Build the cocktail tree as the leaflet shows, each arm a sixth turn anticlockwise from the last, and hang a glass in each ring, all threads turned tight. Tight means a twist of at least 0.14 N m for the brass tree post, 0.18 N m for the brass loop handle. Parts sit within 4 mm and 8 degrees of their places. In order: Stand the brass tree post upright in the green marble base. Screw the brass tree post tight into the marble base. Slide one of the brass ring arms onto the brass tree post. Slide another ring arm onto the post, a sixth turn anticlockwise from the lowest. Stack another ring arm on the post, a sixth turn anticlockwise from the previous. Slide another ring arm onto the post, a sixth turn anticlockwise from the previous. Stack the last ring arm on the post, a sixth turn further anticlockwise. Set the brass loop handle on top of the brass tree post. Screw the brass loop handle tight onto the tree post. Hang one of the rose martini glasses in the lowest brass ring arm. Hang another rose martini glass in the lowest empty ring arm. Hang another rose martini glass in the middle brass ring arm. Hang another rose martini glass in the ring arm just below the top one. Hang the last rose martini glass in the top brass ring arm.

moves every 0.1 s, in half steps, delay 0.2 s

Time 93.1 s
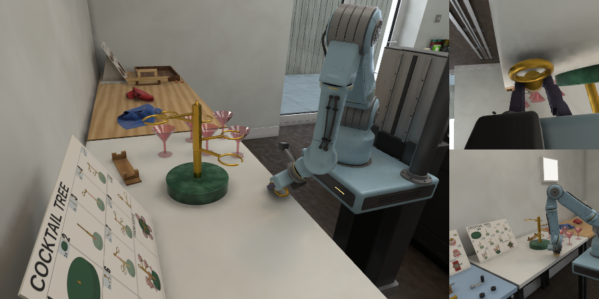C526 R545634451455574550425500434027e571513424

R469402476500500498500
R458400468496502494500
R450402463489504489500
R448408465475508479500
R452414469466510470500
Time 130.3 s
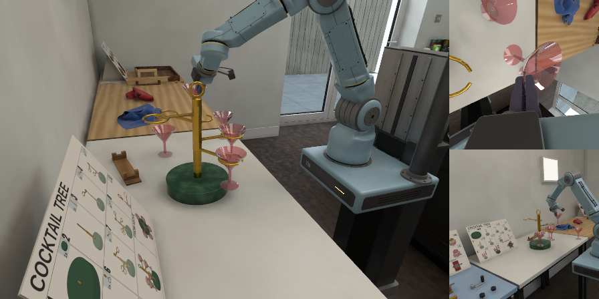C526 R479571503470581551459441569003e566493469

R529448409498470500500
R527478419500476500500
R517502441500482500500
R508514466500490500500
R505514488
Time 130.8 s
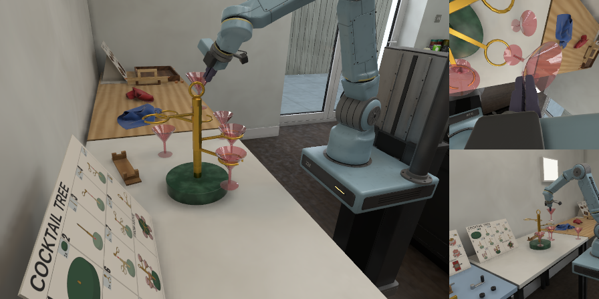C526 R487557479458581541442441556003e584485470

hold
R500502500
hold
hold
R504504494502500500500
R511508489504500500500
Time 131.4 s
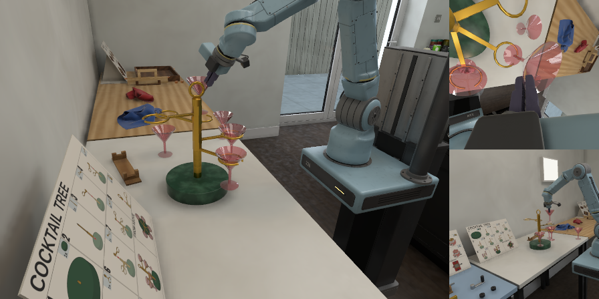C526 R488559476457581540440441555003e584485470

R511512489
R504514492502502500500
R500522498
R500530498
R502540500
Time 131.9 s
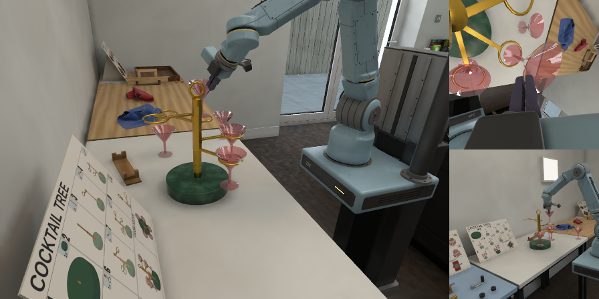C526 R490563474457580542441440554003e584485468

R500552500
R500570498
R500578498
R500564500
R500542500
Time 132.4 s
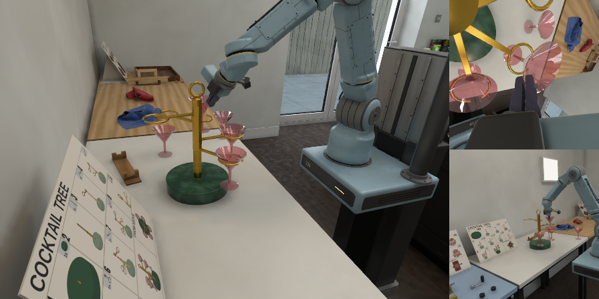C526 R490577474457580542440440554003e579488464

R502524500
R500516500
hold
hold
R500500500
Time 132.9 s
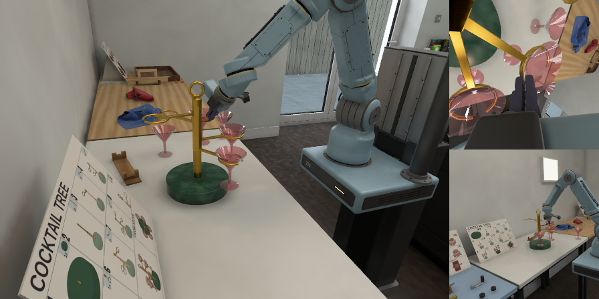C526 R490587474457580542441440554003e574492459

hold
hold
R500502500
R500504500
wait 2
R500504500498500498516
R502502498
R509494490
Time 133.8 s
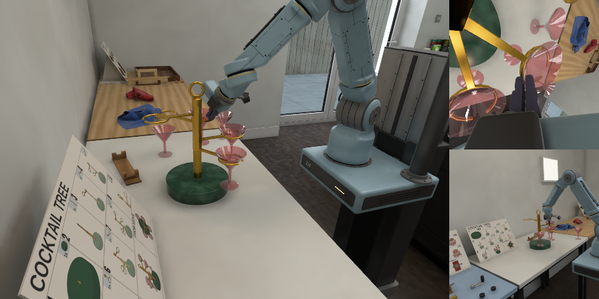C526 R490587474457580542441440554003e574492459

R517480485500500500500
R525464489500504500500
R526456505500512500500
R522464541500524500500
R514480575500534500500
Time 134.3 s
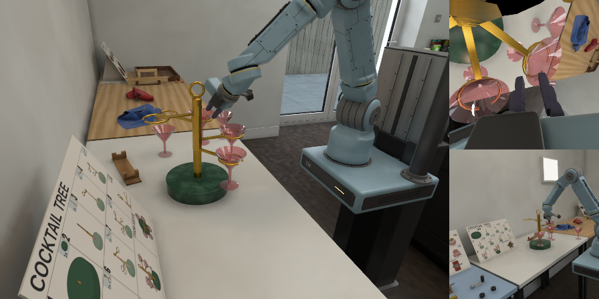C526 R493583472458580542441440555022e578489460

R506498603500542500500
R504512614500548500500
R503522616498548500500
R504530614498548500500
R506536614500548500500
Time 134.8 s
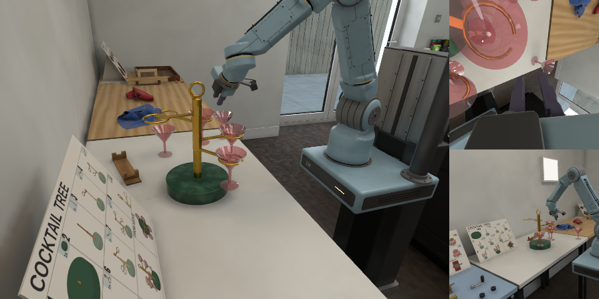C526 R496579493473580553463440571022e576489465

R504546608502548500500
R504556600500548502500
R503566592500546502500
R504570576500538500500
R505566558500528500500
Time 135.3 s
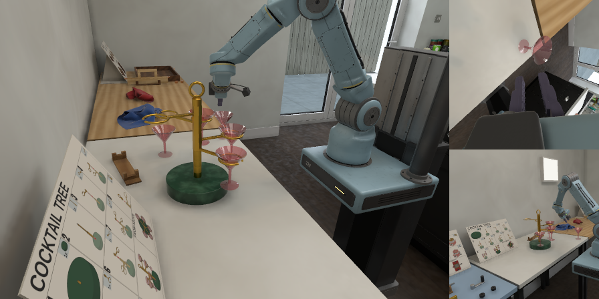C526 R497590523499581559498441581022e558498470

R506550538500516500500
R503530522500506500500
R502514508
hold
hold
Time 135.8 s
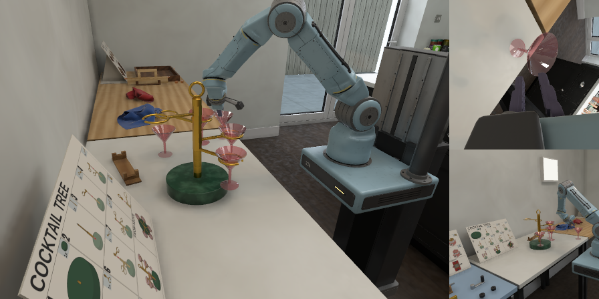C526 R498605538512581557516441579022e544509475

R500498500
R500500502
R500506506502502500500
R501514512
R501522516500500500500
R503526520
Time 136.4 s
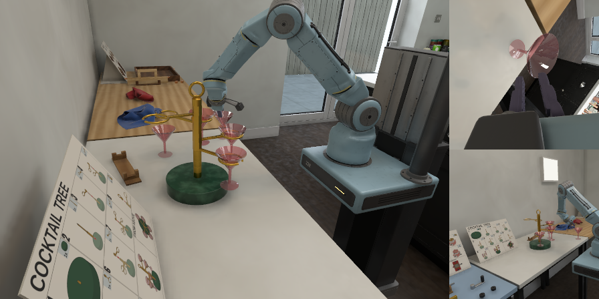C526 R499606539513581558517441579022e543510476

R503524522
R505518522
R505510516
R504504508
hold
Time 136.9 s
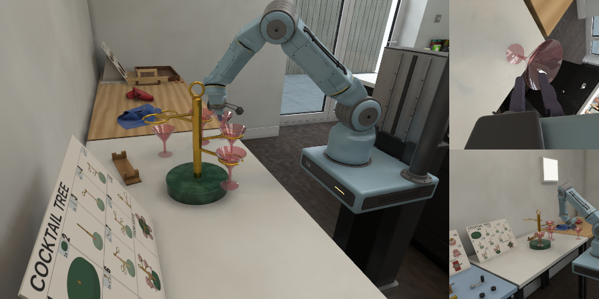C526 R499612544513581558517441579022e539513479

hold
hold
R498500500500500500478
hold
hold
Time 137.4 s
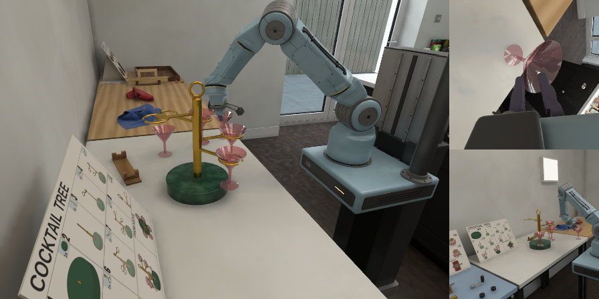C526 R500613545513581558517441579021e539514479

hold
hold
hold
R502496500
R502488500
R498468496500496500500
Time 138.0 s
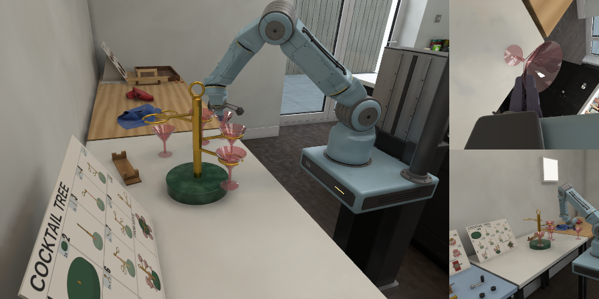C526 R500613545513581558517441579003e539514479

R493442488500490500500
R482424469500474500500
R469418444500452500500
R458418424502434500500
R451418413502424502500
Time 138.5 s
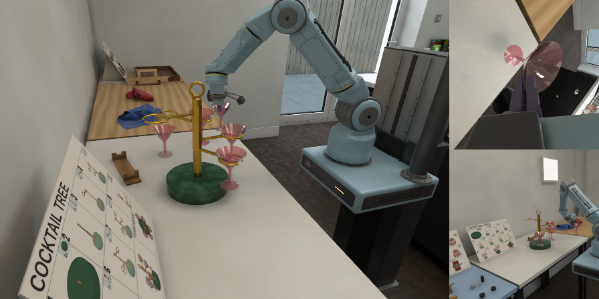C526 R497599541504581559505441581003e546506478

R447420409500422502500
R447418405500420500500
R449418405500420500500
R451418405500420500500
R453422409500424500500
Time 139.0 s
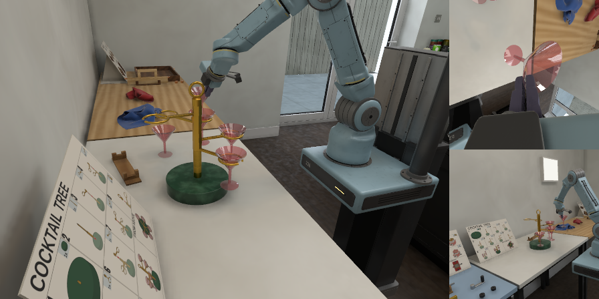C526 R483577516464580547451441564003e567491476

R457430413500430502500
R459436418498436502500
R459440414498434500500
R459446410500432500500
R459460410500434500500
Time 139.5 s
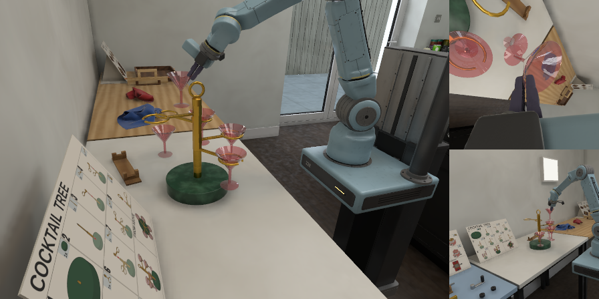C526 R472557492443581515422441519003e578486485

R461480412498440500500
R468502432498452500500
R480514461498472500500
R491514483
R496508496498498500500
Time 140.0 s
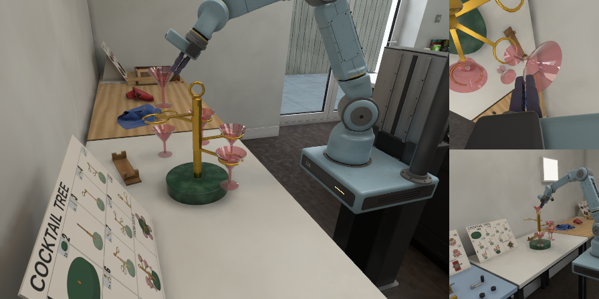C526 R463551470443581484423441476003e571489492

hold
hold
hold
hold
R510504503
R518508505
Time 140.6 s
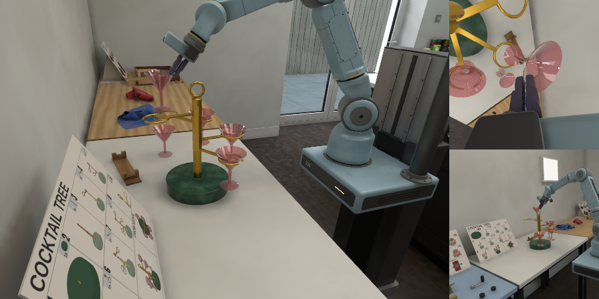C526 R462553469444581482423441475003e569490493

R516510505
R508514502
R504522500
R500528500
R500542500
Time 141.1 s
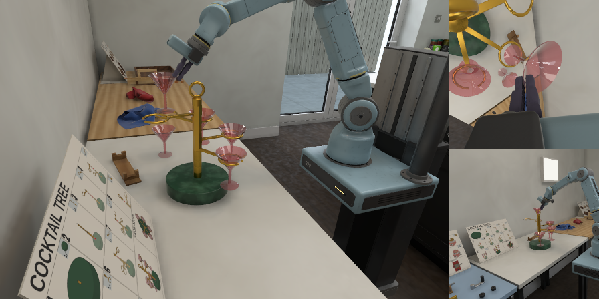C526 R465555470444581482423441475003e571489494

R500554500
R500570502
R500578502
R500564500
R500542498
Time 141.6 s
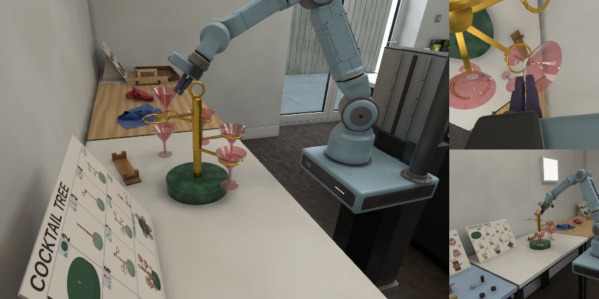C526 R465568470444581482423441475003e567491494

R500524500
R500516500
hold
hold
hold
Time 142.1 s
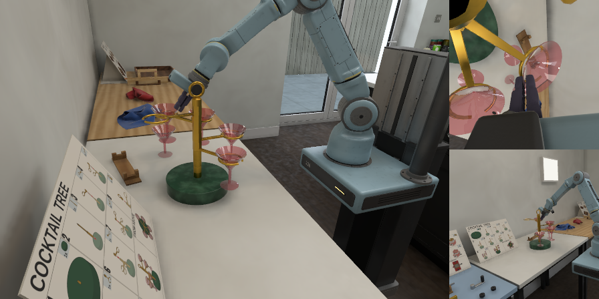C526 R465579470443581482423441475003e562494495

R500502500500498500516
R502500500
R512492505
R522480509
R529472520500498500500
